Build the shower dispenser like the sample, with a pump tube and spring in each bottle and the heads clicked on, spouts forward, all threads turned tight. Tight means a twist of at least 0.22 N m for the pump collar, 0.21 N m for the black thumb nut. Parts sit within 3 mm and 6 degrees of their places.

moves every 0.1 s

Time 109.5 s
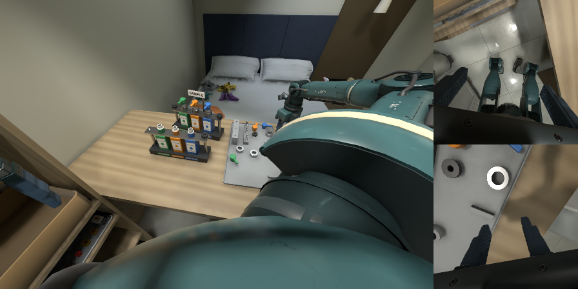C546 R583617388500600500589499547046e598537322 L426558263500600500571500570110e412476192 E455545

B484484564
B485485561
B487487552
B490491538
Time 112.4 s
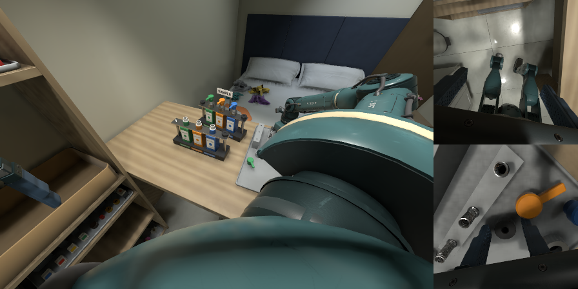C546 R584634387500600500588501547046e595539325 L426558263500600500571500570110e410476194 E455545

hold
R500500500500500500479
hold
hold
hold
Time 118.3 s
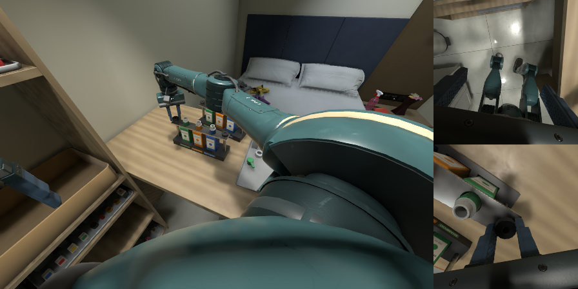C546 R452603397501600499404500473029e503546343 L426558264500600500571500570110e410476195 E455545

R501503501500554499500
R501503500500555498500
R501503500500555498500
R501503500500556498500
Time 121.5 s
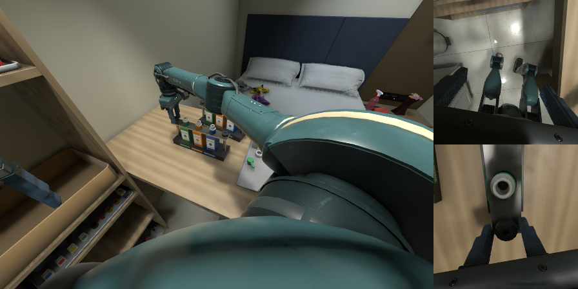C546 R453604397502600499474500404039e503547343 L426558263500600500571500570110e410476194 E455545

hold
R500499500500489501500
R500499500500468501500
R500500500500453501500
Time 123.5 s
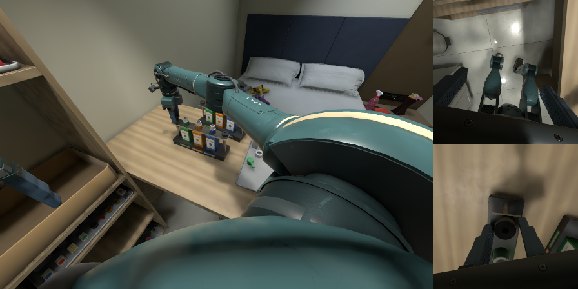C546 R453604397501600499500501600039e504546343 L426558263500600500571500570110e410476194 E455545

R500500500500447501500
R500500500500447501500
R500500500500447501500
R500499500500448501500
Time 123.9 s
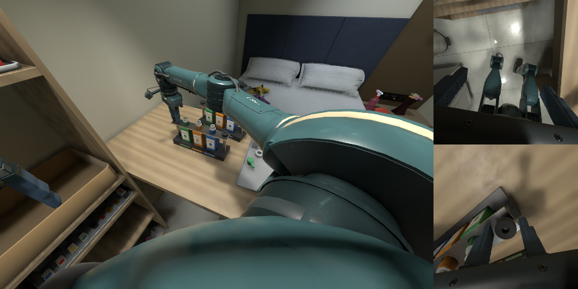C546 R453604397501600499437502577039e504546343 L426558263500600500571500570110e410476194 E455545

R500500500500447501500
R500500500500447501500
R500500500500448501500
R500500500500448501500
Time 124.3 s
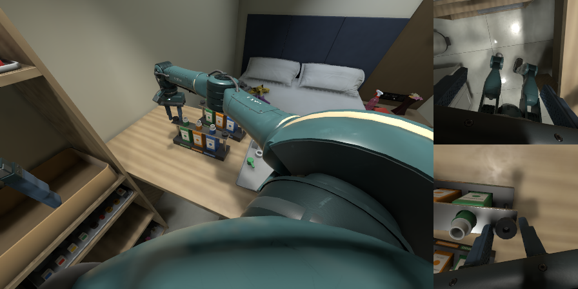C546 R453604397501600499400501501039e504545343 L426558263500600500571500570110e410476194 E455545

R500500500500447500500
R500500500500459500500
R499500500500479500500
hold
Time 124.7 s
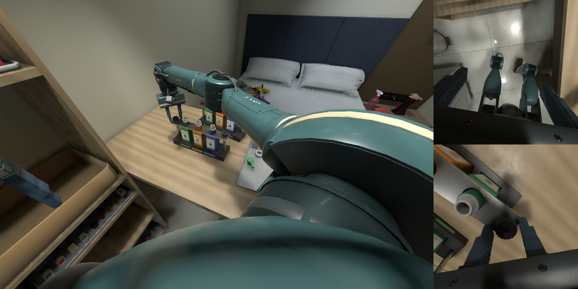C546 R453604397501600499411501455039e503545343 L426558263500600500571500570110e410476194 E455545

R500500500
hold
hold
R500500500500501500480
hold
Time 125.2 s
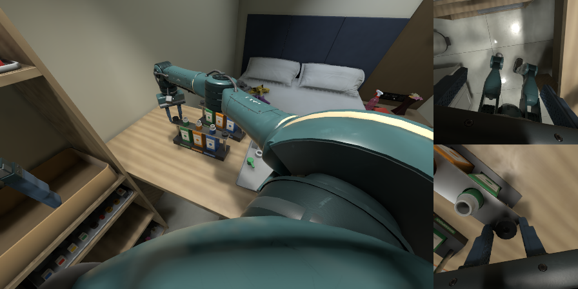C546 R453604397502600499410501456039e503545343 L426558263500600500571500570110e410476194 E455545

hold
hold
R501500500
hold
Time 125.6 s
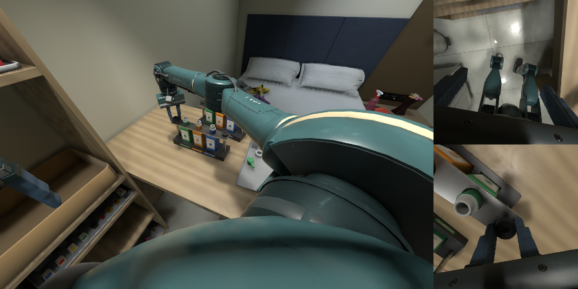C546 R452604397501600499410501456029e503545343 L426558263500600500571500570110e410476194 E455545

R501500500500511500500
R501500500500532499500
R501500500500548499500
R501500500500554499500
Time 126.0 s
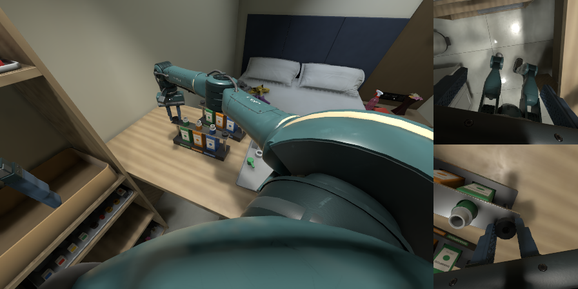C546 R452604397501600499400501494029e504545343 L426558263500600500571500570110e410476194 E455545

R501500500500555498500
R501500500500555498500
R501500500500554498500
R501500500500554498500
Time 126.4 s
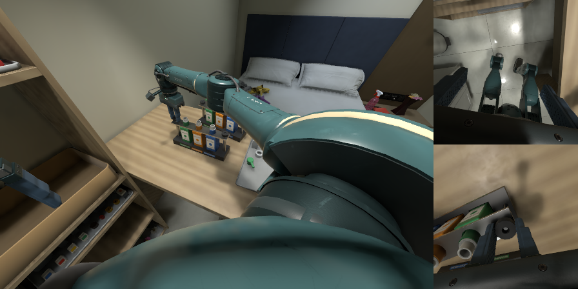C546 R452604397500600499426501567029e504545344 L426558263500600500571500570110e410476195 E455545

R501500500499555498500
R501500500499554498500
R501500500499554498500
R501500500499554498500
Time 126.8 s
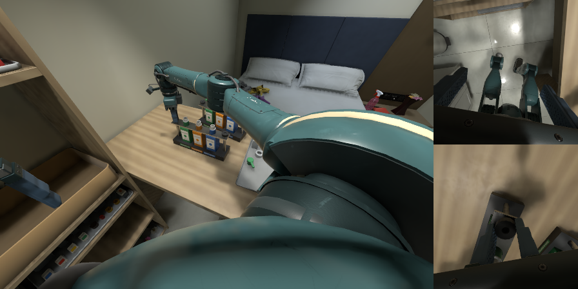C546 R453604397501600499497501600029e504546344 L426558264500600500571500570110e410476195 E455545

R501500500499554498500
R501500500499554498500
R501500500500555499500
R501500500500554499500
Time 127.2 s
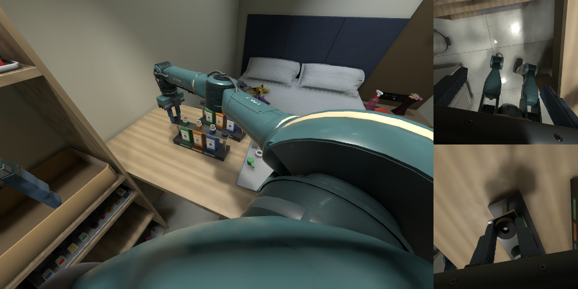C546 R453604397501600499569500572029e504546343 L426558263500600500571500570110e410476194 E455545

R501500500500554499500
R500500500500554498500
R501500500500554498500e495504499
R501500500500554498500
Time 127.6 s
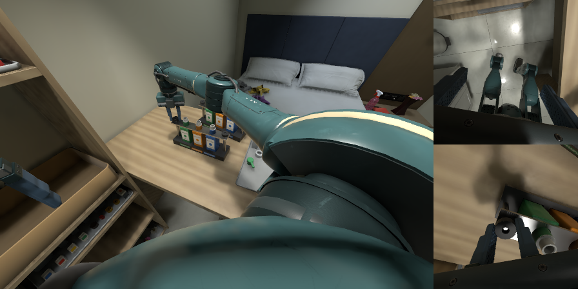C546 R452604397501600499600499502029e504546343 L426558263500600500571500570110e410476195 E455545

R501500500500555498500
R501500500500554498500
R501500500499554498500
R501500500499554498500
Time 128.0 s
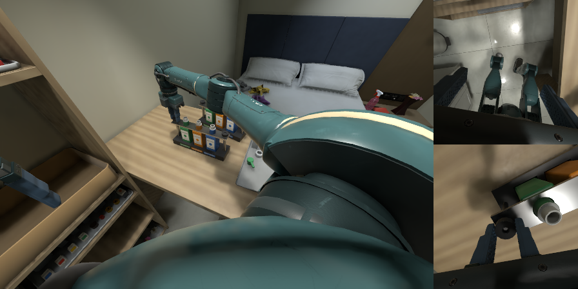C546 R452603397500600499571499430029e504547343 L426557264500600500571500570110e410476194 E455545

R501500500499554497500
R501500500499554497500
R501500500499555498500
R501500500499554499500
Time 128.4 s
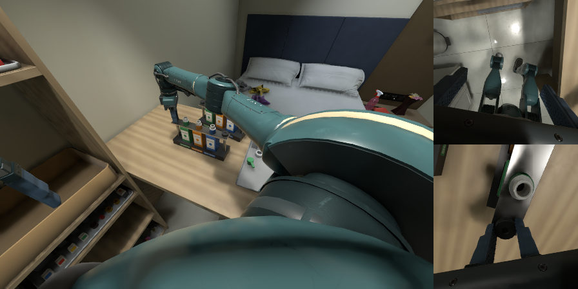C546 R452604397501600499499499400029e504547343 L426557264500600500571500570110e410476194 E455545

R501500500499541499500
R501500500499521499500
R501500500499506499500
hold
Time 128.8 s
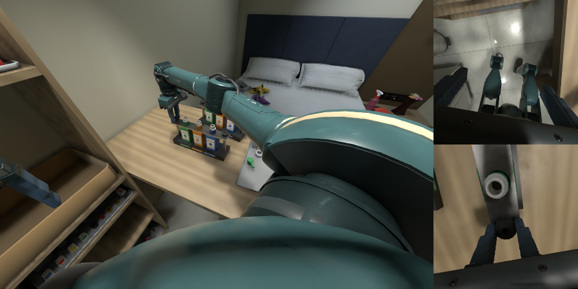C546 R452604397501600499462500407029e503547343 L426558264500600500571500570110e410476194 E455545

hold
R501500500499500500510
hold
hold
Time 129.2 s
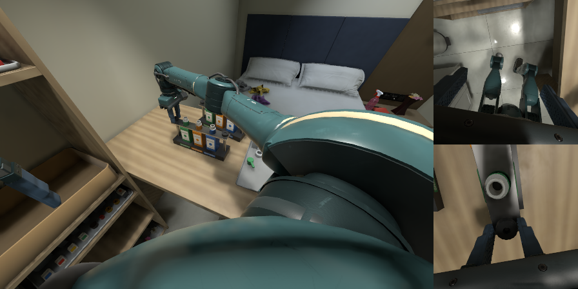C546 R453604397501600499462499408039e503547343 L426558263500600500571500570110e410476194 E455545

hold
R499500499500487500500
R499500499500466501500
R500500500500452501500
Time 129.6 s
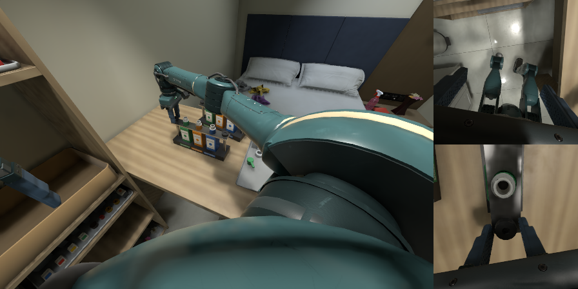C546 R452604396501600498484499401039e503547343 L426558263500600500571500570110e410476194 E455545

R501500500500447501500
R500500500500446501500
R500500500500446501500
R500500500500446501500
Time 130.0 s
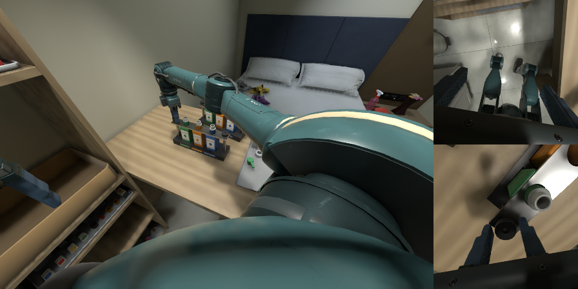C546 R453604397501600498550498413039e503547343 L426557263500600500571500570110e410476194 E455545

R500500500500446501500
R500500500500445501500
R500500500500445501500
R500500500500446501500
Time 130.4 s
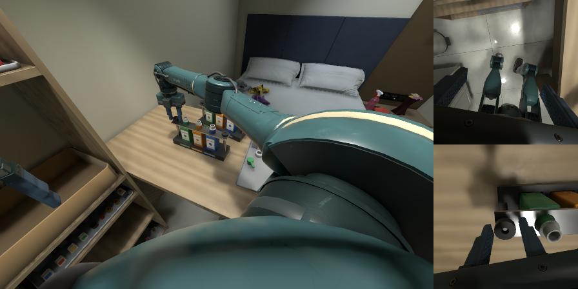C546 R453604396502600498599498485039e503546343 L426557263500600500571500570110e410476194 E455545

R500500500500446501500
R500500500500446501500
R500500500500446501500
R500500501500446501500
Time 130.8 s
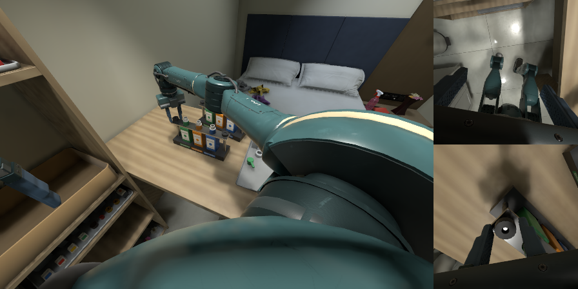C546 R453604396502600499580499560039e503546343 L426557263500600500571500570110e410476194 E455545

R500500501500446501500
R500500500500445501500
R500499500500445501500
R500500500500447501500
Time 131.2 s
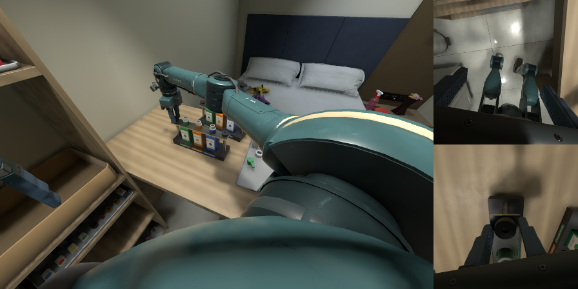C546 R453604397502600499512501599039e504546343 L426557263500600500571500570110e410476194 E455545

R500500500499447501500
R500500500499446501500
R499500500500446501500
R500500500500446501500
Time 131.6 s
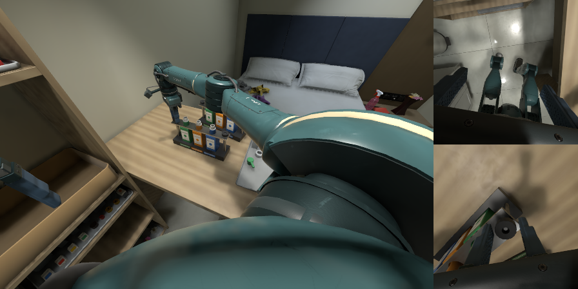C546 R453604397502600499438502579039e503546343 L426558263500600500571500570110e410476194 E455545

R500500500500446501500
R500500500500446501500
R500500500500446501500
R500500500500446501500
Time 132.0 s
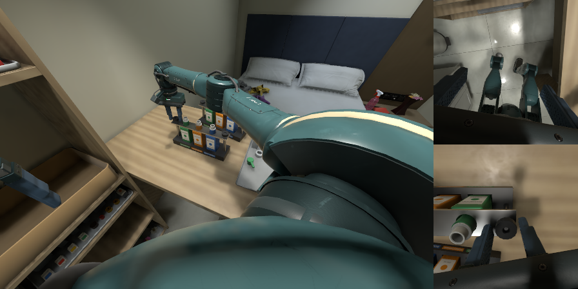C546 R453604397501600499401501511039e504546343 L426557263500600500571500570110e410476194 E455545

R500500500500446501500
R500500500500458501500
R500500500500478500500
hold
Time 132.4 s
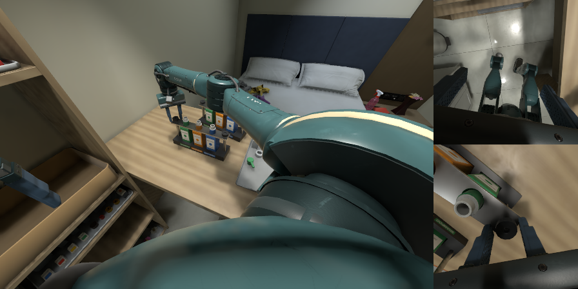C546 R453604397501600499411501455039e504545343 L426557263500600500571500570110e410476194 E455545

hold
hold
R500500499500500500480
hold
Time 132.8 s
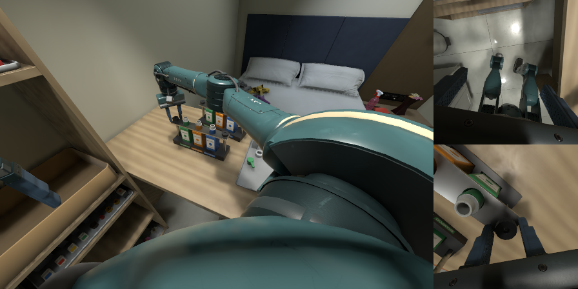C546 R453604396501600499411501454033e504545343 L426557263500600500571500570110e410476194 E455545

R500500500
hold
hold
hold
R500500500500512500500
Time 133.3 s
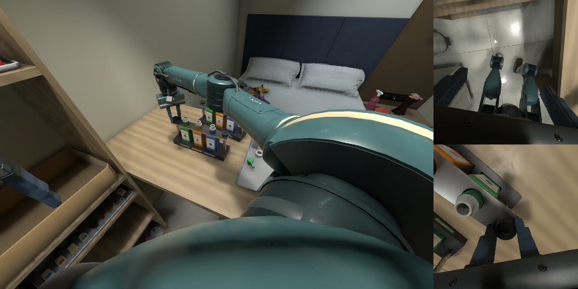C546 R453604396501600499411501454028e504545343 L426557263500600500571500570110e410476194 E455545

R500500500500533500500
R499500500500549499500
R500500500500554499500
R500500500500554499500
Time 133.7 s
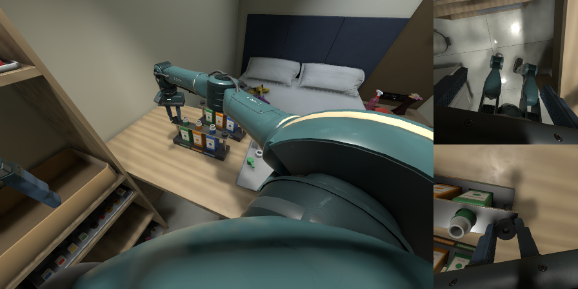C546 R452604396501600499401501513028e504546344 L426557263500600500571500570110e410476194 E455545

R500500500500554499500
R500500500499553498500
R500500500499554498500
R500500500500554498500
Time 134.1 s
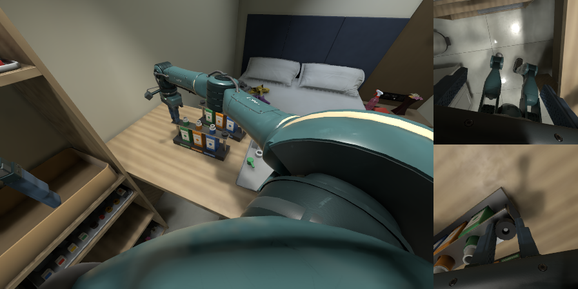C546 R452604397501600499440501580028e504546344 L426557264500600500571500570110e410476194 E455545

R501500500500554499500
R501500500499554499500
R501500500499555499500
R501500500499554499500
